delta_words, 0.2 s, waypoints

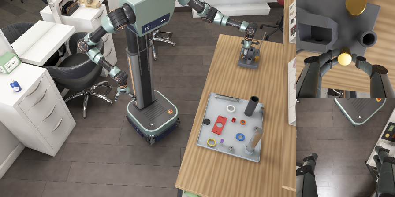R -247 1312 1098, 0 100 0, 100 0 -3, 126, tips 0 -75 146, 12 74 147, -12 74 147. L 670 1215 1423, 1 100 0, -24 1 -97, 23, tips 0 20 145, 12 -19 146, -12 -21 147. Base. Camera 2129, -5 77 64, 100 6 0

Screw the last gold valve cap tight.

R right 0 tipaway 0t500500500i500500500m500500500 L up 1 ccw 6 open 2t500500500i500498500m500498500 B500500500
